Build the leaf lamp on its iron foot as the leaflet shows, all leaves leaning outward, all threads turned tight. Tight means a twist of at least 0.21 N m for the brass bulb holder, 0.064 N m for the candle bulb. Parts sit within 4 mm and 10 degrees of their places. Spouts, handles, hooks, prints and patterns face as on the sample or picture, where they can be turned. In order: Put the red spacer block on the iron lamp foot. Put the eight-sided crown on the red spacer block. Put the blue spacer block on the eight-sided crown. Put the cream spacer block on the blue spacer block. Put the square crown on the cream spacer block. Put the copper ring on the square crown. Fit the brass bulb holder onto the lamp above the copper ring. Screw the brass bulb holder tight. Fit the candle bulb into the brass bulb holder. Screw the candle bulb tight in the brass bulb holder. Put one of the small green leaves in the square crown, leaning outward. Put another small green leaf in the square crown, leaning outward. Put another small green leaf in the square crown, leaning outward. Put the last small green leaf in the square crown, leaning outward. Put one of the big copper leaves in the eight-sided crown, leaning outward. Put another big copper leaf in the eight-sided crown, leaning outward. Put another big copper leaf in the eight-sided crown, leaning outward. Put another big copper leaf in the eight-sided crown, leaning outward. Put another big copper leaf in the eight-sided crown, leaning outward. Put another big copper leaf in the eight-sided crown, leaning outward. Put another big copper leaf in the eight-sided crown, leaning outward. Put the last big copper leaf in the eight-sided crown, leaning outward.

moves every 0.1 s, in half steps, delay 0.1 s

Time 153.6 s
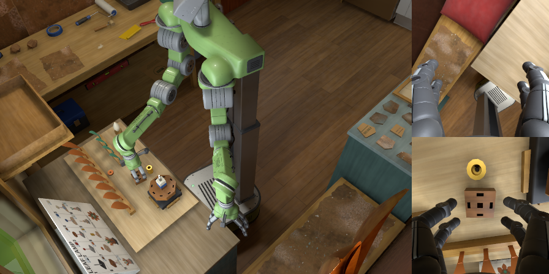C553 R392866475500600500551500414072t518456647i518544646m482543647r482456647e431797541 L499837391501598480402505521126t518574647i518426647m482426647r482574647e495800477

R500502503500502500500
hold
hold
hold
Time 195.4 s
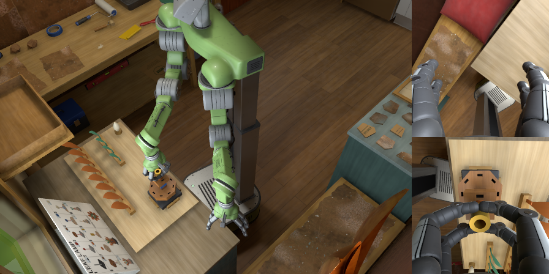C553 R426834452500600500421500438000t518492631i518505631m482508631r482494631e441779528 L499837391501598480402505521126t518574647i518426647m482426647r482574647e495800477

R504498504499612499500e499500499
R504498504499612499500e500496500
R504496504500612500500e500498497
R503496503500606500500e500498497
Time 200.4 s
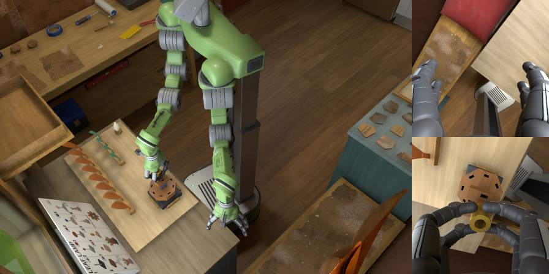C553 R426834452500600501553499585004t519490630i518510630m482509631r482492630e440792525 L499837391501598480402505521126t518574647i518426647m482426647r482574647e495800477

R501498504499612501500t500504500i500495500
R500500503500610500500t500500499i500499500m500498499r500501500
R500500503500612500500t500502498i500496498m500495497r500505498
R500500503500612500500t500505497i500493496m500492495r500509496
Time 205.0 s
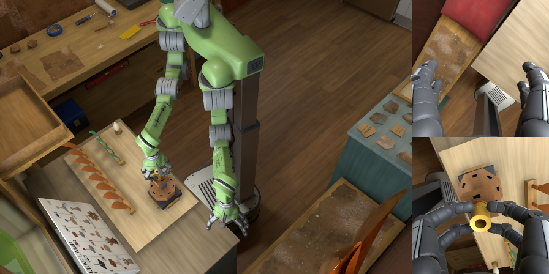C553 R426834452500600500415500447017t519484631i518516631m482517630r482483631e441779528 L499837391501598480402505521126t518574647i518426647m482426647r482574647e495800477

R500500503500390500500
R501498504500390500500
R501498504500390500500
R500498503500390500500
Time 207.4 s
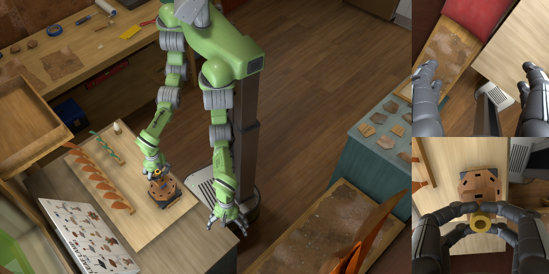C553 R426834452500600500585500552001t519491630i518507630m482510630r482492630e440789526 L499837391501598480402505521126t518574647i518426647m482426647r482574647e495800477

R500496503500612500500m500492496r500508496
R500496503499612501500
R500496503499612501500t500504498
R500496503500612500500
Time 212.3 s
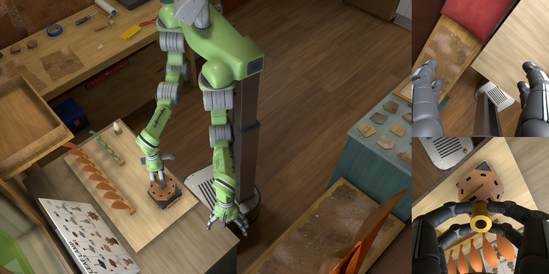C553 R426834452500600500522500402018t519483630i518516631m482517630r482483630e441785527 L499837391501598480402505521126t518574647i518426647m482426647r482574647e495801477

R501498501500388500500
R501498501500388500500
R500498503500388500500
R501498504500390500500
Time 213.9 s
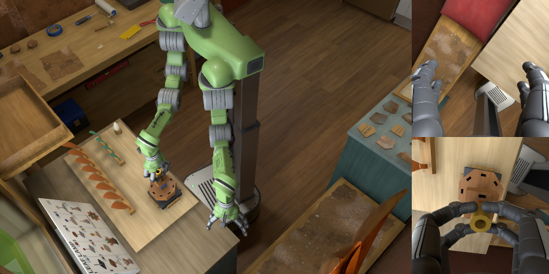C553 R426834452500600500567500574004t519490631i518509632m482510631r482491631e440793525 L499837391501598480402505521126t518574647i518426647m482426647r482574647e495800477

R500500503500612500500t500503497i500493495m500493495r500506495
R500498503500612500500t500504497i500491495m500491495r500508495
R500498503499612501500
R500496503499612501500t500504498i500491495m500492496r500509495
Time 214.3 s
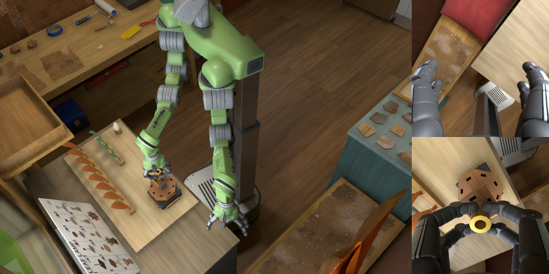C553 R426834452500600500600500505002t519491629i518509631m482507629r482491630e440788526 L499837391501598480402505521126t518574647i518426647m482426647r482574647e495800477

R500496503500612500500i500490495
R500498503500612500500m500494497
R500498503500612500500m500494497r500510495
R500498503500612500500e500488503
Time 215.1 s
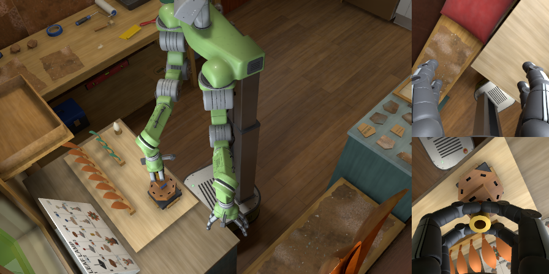C553 R426834452500600500503500400000t519494629i518508631m482505629r482491631e441780527 L499837391501598480402505521126t518574647i518426647m482426647r482574647e495800477

R501498504500610500500i500489494e500504500
R501498504499610501500t499503498e500502500
R501498504499612501500m500493496e500500500
R501498504500612500500e500500500
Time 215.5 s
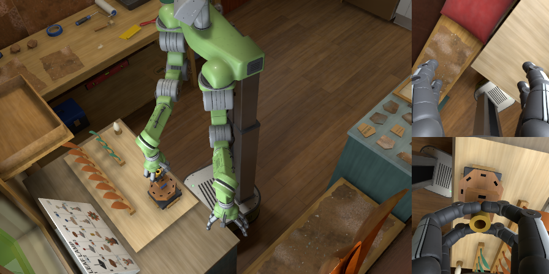C553 R426834452500600500432500427000t518494629i518508631m482505629r482491631e441780527 L499837391501598480402505521126t518574647i518426647m482426647r482574647e495800477

R500498503500612500500t500503498e500502497
R500498503500612500500r500511494
R501498504499612501500
R501498504499612501500
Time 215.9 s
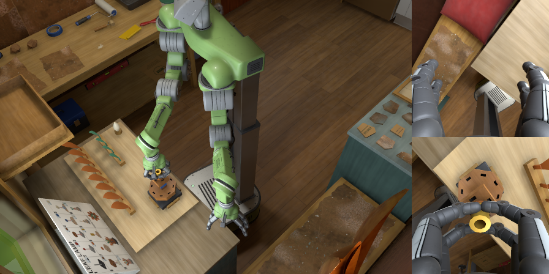C553 R426834452500600501400500497000t518494629i518508631m482505629r482491631e441780527 L499837391501598480402505521126t518574647i518426647m482426647r482574647e495801477

R500498503500604500500
R500498503500592500500
R500498503499582501500
R501498504499558501500
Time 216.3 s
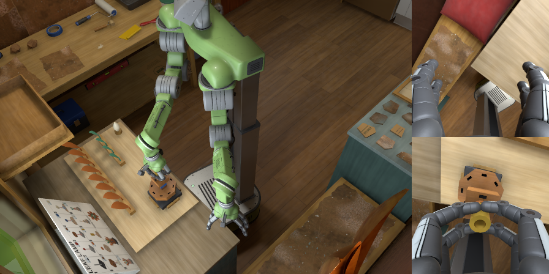C553 R426834452500600501422500562000t518494629i518508631m482505629r482491631e441775528 L499837391501598480402505521126t518574647i518426647m482426647r482574647e495801477

R500498503500528500500
hold
Rt500502499i500491496m500496498r500509496e500518500
hold
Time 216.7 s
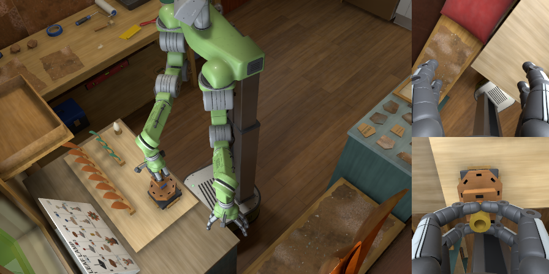C553 R426834452500600501435500576000t518494629i518508631m482505629r482491631e441774528 L499837391501598480402505521126t518574647i518426647m482426647r482574647e495801477

hold
Ri500491495
Rt500501499i500493496m500497498r500508496
Rt500496500i500500497m500503499r500501497
Rt500491502i500506499m500510501r500495499
Rt500490502i500508499m500511501r500493499
Rt500491502i500509500m500512502r500492500
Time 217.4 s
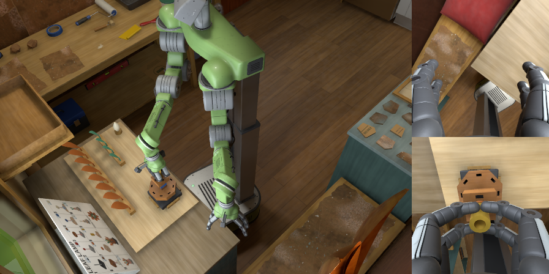C553 R426835452500600501435500576002t519491629i518509631m482507629r482490630e441775528 L499837391501598480402505521126t518574647i518426647m482426647r482574647e495801477

R501498504t500496500i500507500m500509501
R501500504t500499499i500503500m500503500r500498500
Rt500501499i500501500m500499500
R501498501500474500500i500499500
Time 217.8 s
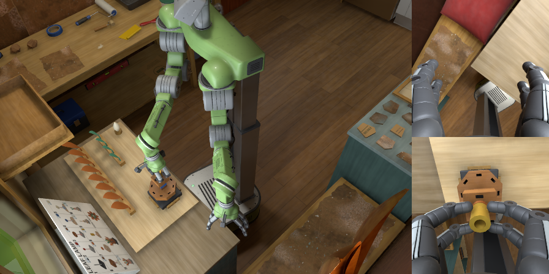C553 R426834452500600500435500576019t518483631i518518630m482519631r482483630e441775528 L499837391501598480402505521126t518574647i518426647m482426647r482574647e495801477

R501498501500430500500
R501498501500400500500
R501500504499388499500
R501500504499388499500
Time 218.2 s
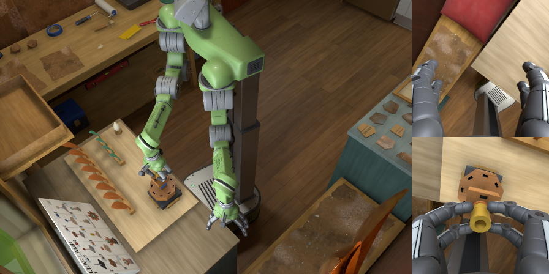C553 R426834452500600501410500544017t518483630i518517630m482517631r482483630e441776527 L499837391501598480402505521126t518574647i518426647m482426647r482574647e495801477

R501500504500388500500
R500498503500388500500
R500498503500388500500
R500498503500388500500
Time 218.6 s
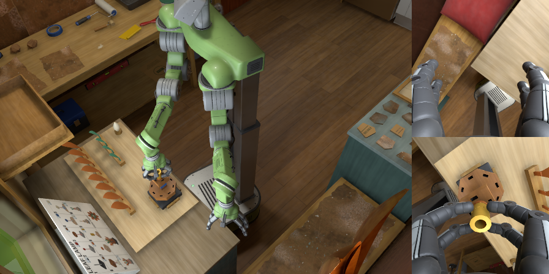C553 R426834452500600500406500467017t518484630i518517630m482517631r482483630e441780527 L499837391501598480402505521126t518574647i518426647m482426647r482574647e495801477

R503500503500388500500
R503500503500388500500
R500498503500388500500
R500498503500388500500
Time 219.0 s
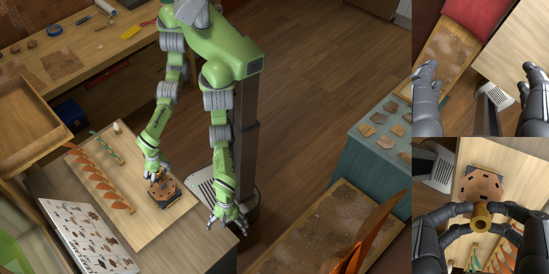C553 R426834452500600500457500410017t518484630i518517630m482517631r482483630e441783527 L499837391501598480402505521126t518574647i518426647m482426647r482574647e495801477

R500498503500388500500
R500498503500388500500
R503500503500388500500
R501500504500388500500
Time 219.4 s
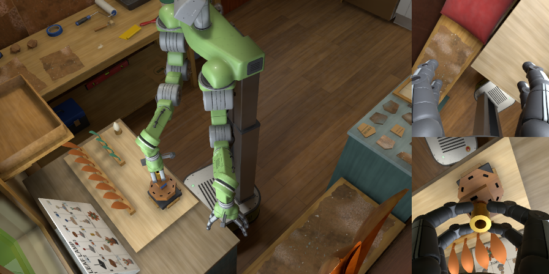C553 R426834452500600500534500406017t518484630i518517630m482517631r482483630e440787526 L499837391501598480402505521126t518574647i518426647m482426647r482574647e495801477

R500498503500388500500
R500498503500388500500
R501498501500388500500
R501500504500388500500
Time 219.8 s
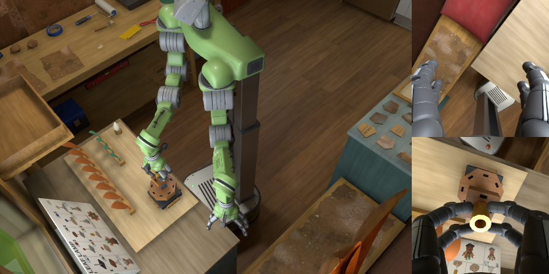C553 R426834452500600500591500458017t518484630i518517630m482517631r482483630e440790526 L499837391501598480402505521126t518574647i518426647m482426647r482574647e495801477

R500498503500388500500
R500500503500388500500e501506499
R501498501500390500500
R501500504500390500500t500504500i500495500m500495500r500505500e499500499
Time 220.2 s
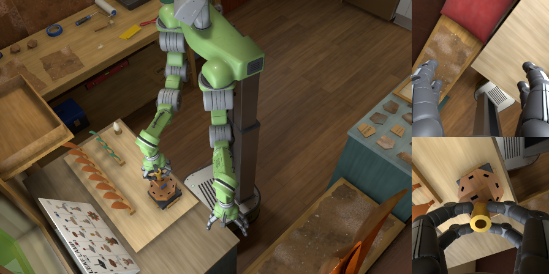C553 R426834452500600500593500536017t518484630i518517630m482517631r482483630e440793525 L499837391501598480402505521126t518574647i518426647m482426647r482574647e495800477

R501500504500388500500
R501498504500414500500t500504500i500495500m500495500r500505500
R501498501500458500500t500503500i500495500m500495500r500505500
R501498501499518501500t500503500i500495500m500495500r500505500
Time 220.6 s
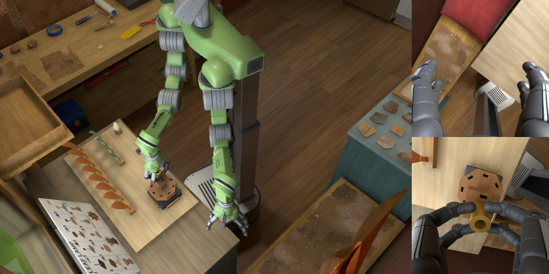C553 R426835452500600501546499589009t519487630i518512630m482512631r482487630e440794524 L499837391501598480402505521126t518574647i518426647m482426647r482574647e495800477

R500498503499570501500t500503500i500495500m500495500r500505500
R501498504500600500500t500504500i500495500m500495500r500505500
R501498504499612499500t500504500i500495500m500500499r500505500
R500500503500612500500t500500499i500498498m500497498r500502498
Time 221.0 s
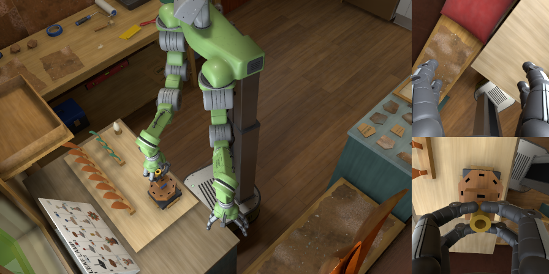C553 R426834452500600500574500567001t519491631i518508631m482509632r482491631e440792525 L499837391501598480402505521126t518574647i518426647m482426647r482574647e495800477

R500500503500612500500t500502498i500495496m500494496r500505496
R500500503500612500500t500503496i500493494m500490494r500507494
R500498503500612500500t500504497i500492495m500490494r500508495
R500498503500610500500i500493496m500491495
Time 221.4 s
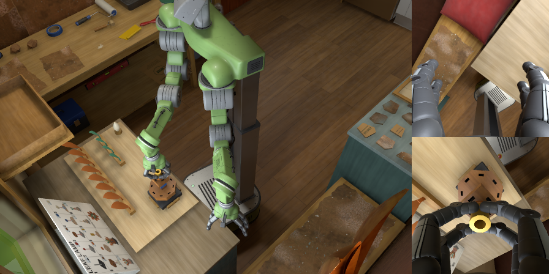C553 R426835452500600500600500494000t519491630i518506630m482508631r482493630e440787526 L499837391501598480402505521126t518574647i518426647m482426647r482574647e495800477

R500498503500610500500i500494497r500506497
R500498503500612500500
R501498504500612500500e500488503
R501498504499612501500
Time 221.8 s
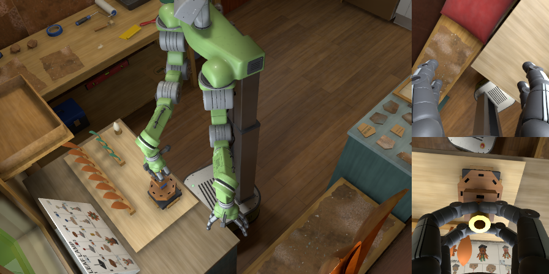C553 R426835452500600500566500425000t519491630i518506630m482508631r482494629e440783527 L499837391501598480402505521126t518574647i518426647m482426647r482574647e495800477

R501498504499612501500
R501498504500612500500e500486500
R501498504499612499500e499498499
R501498504500612500500e500500500
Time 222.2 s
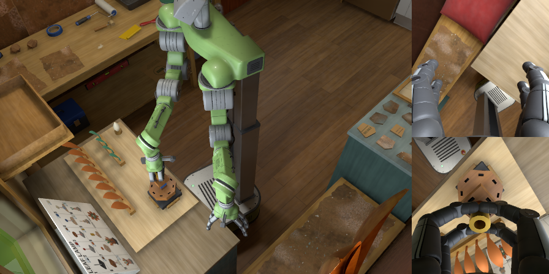C553 R426835452500600500493500400000t519491630i518506630m482508631r482494630e441780527 L499837391501598480402505521126t518574647i518426647m482426647r482574647e495800477

R501498504500612500500e500502500
R501498504500612500500e500498497
R501498504500612500500e500502500
R503498503500612500500e500498500
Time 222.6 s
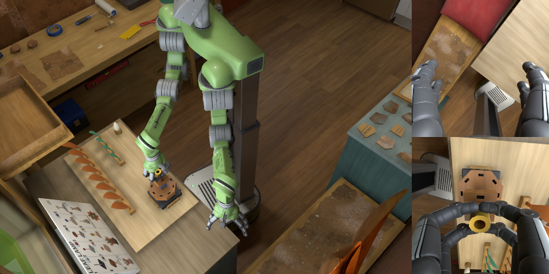C553 R426835452500600500424500434000t519491630i518506630m482508631r482494630e441780527 L499837391501598480402505521126t518574647i518426647m482426647r482574647e495800477

R503498503499612501500e500500500
R503498503499612501500e500502500
R503498503500612500500e500502500
R503498503500608500500
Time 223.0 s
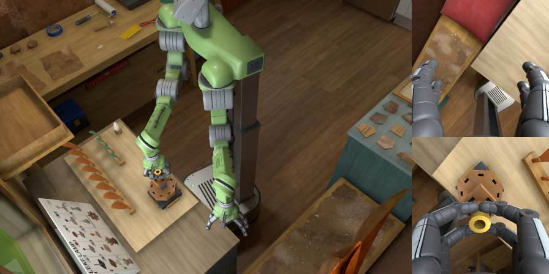C553 R426835452500600500400500508000t519491630i518506630m482508631r482494630e441780527 L499837391501598480402505521126t518574647i518426647m482426647r482574647e495800477

R503498503500600500500e500490500
R503498503499584501500
R503498503499550501500e501486501
hold
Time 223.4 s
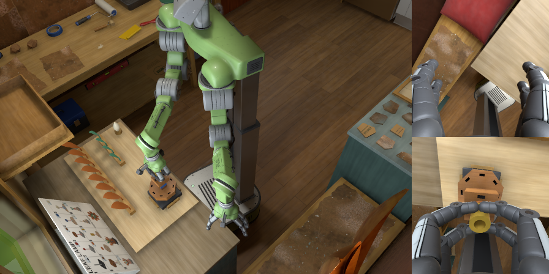C553 R426835452500600500428500570000t519491630i518506630m482508631r482494630e441779528 L499837391501598480402505521126t518574647i518426647m482426647r482574647e495800477

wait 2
Rt500503498i500497498m500494496r500503498
Rt500501500i500499500m500498500r500501500
Rt500499500i500501500m500501500r500499500
Rt500498500i500502500m500502500r500499500
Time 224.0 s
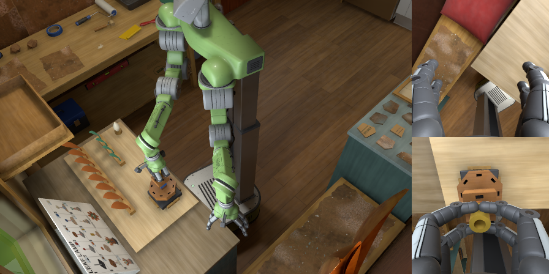C553 R426835452500600500435500576000t519491630i518506630m482508631r482494630e441777528 L499837391501598480402505521126t518574647i518426647m482426647r482574647e495800477

Rt500497500m500503500r500498500
R500498503500500500500t500497500i500502500m500503500r500497500
R500498503t500493500i500509500m500508500r500490500
Rt500495500i500510500r500489500
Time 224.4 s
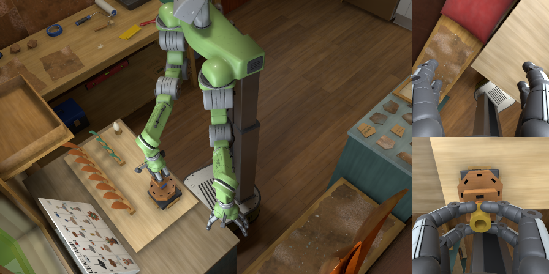C553 R426835452500600500434500575005t519488630i518508630m482511631r482492630e441777528 L499837391501598480402505521126t518574647i518426647m482426647r482574647e495800477

Ri500511500r500489500
Ri500505501m500502500r500496501
R500498503500486500500i500500501r500500501
R500498503500446500500i500498500e500522497 Le500498500
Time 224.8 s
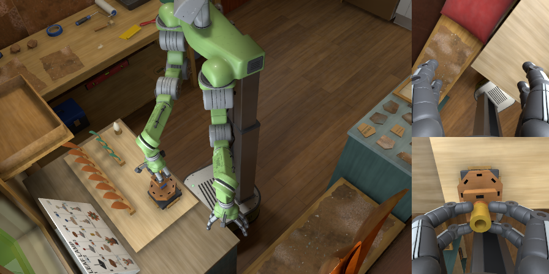C553 R426835452500600500434500575020t519483630i518519631m482517631r482481630e441777528 L499837391501598480402505521126t518574647i518426647m482426647r482574647e495800477

R501498501500410500500r500502500
R501500504500390500500
R503496503499388499500
R501500504500386500500
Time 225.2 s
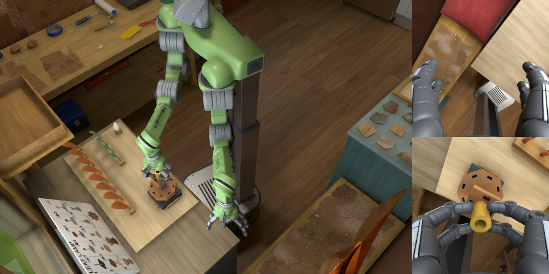C553 R426835452500600500402500522018t519483630i518517630m482517631r482483631e441781527 L499837391501598480402505521126t518574647i518426647m482426647r482574647e495799478

R500500503500388500500
R500500503500386500500
R500498503500386500500
R500498503500386500500
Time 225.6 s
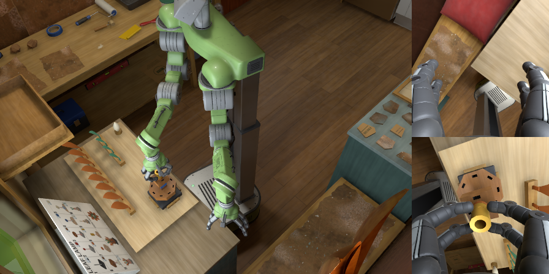C553 R426835452500600500416500445018t519483630i518517630m482517631r482483631e441785527 L499837391501598480402505521126t518574647i518426647m482426647r482574647e495799478

R501500504500388500500
R501498504500388500500
R500498503500388500500
R501498501500386500500
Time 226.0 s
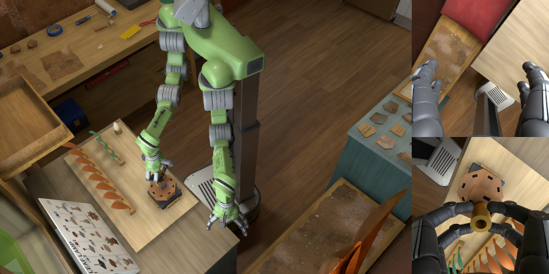C553 R426835452500600500481500402018t519483630i518517630m482517631r482483631e440788527 L499837391501598480402505521126t518574647i518426647m482426647r482574647e495799478

R501500501500386500500
R501500504500386500500
R500498503500388500500
R500498503500388500500
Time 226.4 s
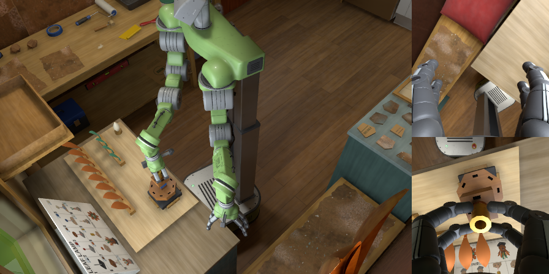C553 R426835452500600500557500418018t519483630i518517630m482517631r482483631e440791526 L499837391501598480402505521126t518574647i518426647m482426647r482574647e495799478

R500498503500386500500
R501500504500386500500e499504499
R503498503500388500500e500496500 Le500506497
R500498503500388500500
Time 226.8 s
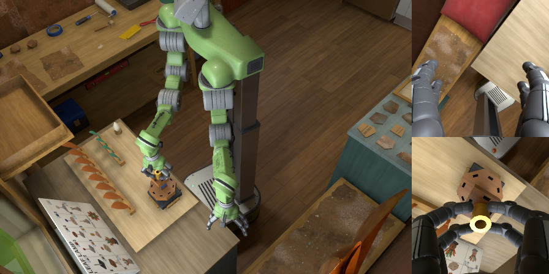C553 R426835452500600500599500484018t519483630i518517630m482517631r482483631e440794525 L499837391501598480402505521126t518574647i518426647m482426647r482574647e495799478

R500500503500386500500e499502499
R500498503499386501500e500496500
R501498504499388501500
R503500503500388500500e500500500 Le500502500
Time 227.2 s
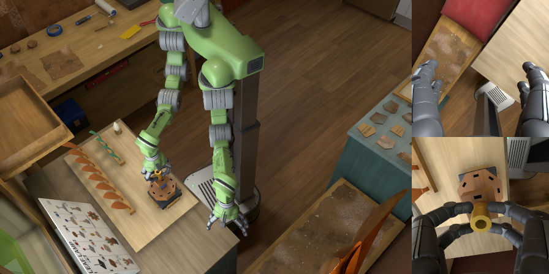C553 R426835452500600500580500560018t519483630i518517630m482517631r482483631e440793525 L499837391501598480402505521126t518574647i518426647m482426647r482574647e495800477

R501498501500386500500
R500498503500386500500
R500498503500386500500t500503500i500496500m500496499r500504500
R501498504500388500500t500504500i500495500m500494499r500505500
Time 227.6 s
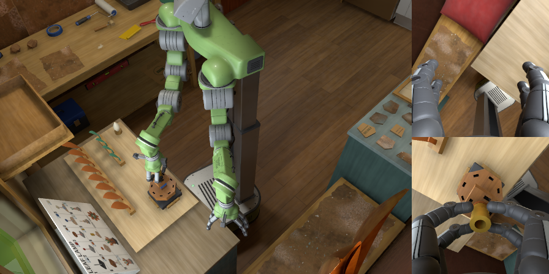C553 R426835452500600500513500599018t519483630i518517630m482517631r482483631e440795524 L499837391501598480402505521126t518574647i518426647m482426647r482574647e495800477

R503498503500400500500r500505500
R500498503499440499500t500503501i500495500m500495500r500505500
R500498503499492499500t500503500i500495500m500495500r500505500
R501500504500550500500t500503500i500495500r500505500
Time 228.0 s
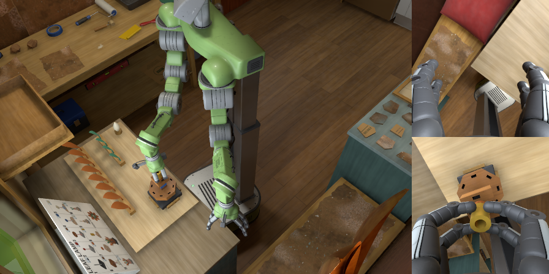C553 R426835452500600500458500591008t519488631i518511631m482511630r482489631e440797523 L499837391501598480402505521126t518574647i518426647m482426647r482574647e495800477

R501500504500590500500t500504500i500495500m500501500r500500499
R500500503500606500500t500500499i500499499m500498499r500502499
R500500503500610500500t500501498i500496497m500495497r500505497
R501500501500610500500t500503497i500493495m500492495r500509495
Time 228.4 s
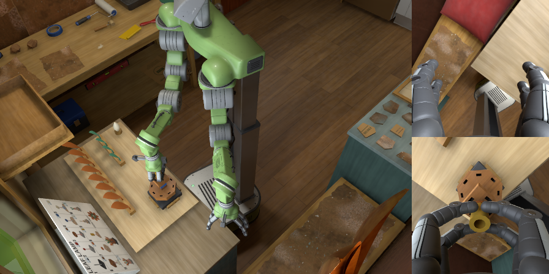C553 R426835452500600500518500598003t519490630i518509631m482510631r482490631e440795525 L499837391501598480402505521126t518574647i518426647m482426647r482574647e495800477

R500500503500610500500i500492495m500491495
R500498503500610500500t500504498r500510495
R500498503500610500500
R500498503500610500500t500503498i500491495m500494497
